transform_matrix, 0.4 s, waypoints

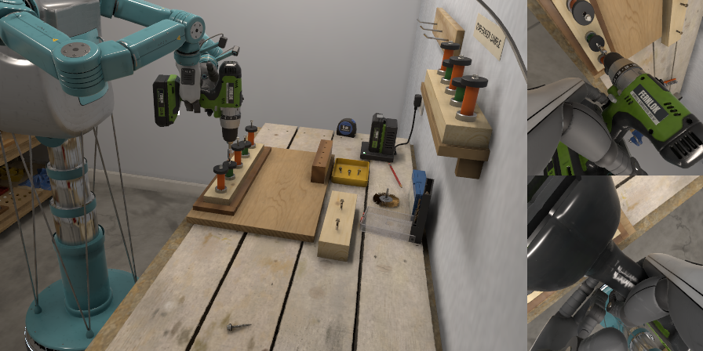R 465 -114 259, -6 72 -69, -1 -69 -72, 0, tips 20 57 110, 21 44 88, 5 37 79. L 504 -131 309, 14 -96 26, -4 25 97, 76, tips 15 13 123, 16 -114 120, 6 -43 74. Base. Camera 754 -1323 648, -7 90 -44, 99 10 3
right matrix: 0.998 -0.010 -0.059 0.465 0.036 -0.695 0.718 -0.114 -0.048 -0.719 -0.693 0.259; gripper: 0.000; thumb: 0.020 0.057 0.110; index: 0.021 0.044 0.088; middle: 0.005 0.037 0.079
left matrix: 0.989 -0.037 0.142 0.504 0.147 0.253 -0.956 -0.131 0.000 0.967 0.256 0.309; gripper: 0.076; thumb: 0.015 0.013 0.123; index: 0.016 -0.114 0.120; middle: 0.006 -0.043 0.074
base: 0.000 0.000 0.000

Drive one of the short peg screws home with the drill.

right matrix: 0.997 -0.024 -0.069 0.464 0.033 -0.699 0.715 -0.115 -0.065 -0.715 -0.696 0.252; thumb: 0.029 0.086 0.085; index: 0.020 0.035 0.078; middle: 0.006 0.035 0.069
left matrix: 0.989 -0.038 0.142 0.504 0.147 0.256 -0.956 -0.132 0.000 0.966 0.258 0.306; gripper: 0.060; thumb: 0.016 0.012 0.123; index: 0.015 -0.090 0.128; middle: 0.007 -0.043 0.074
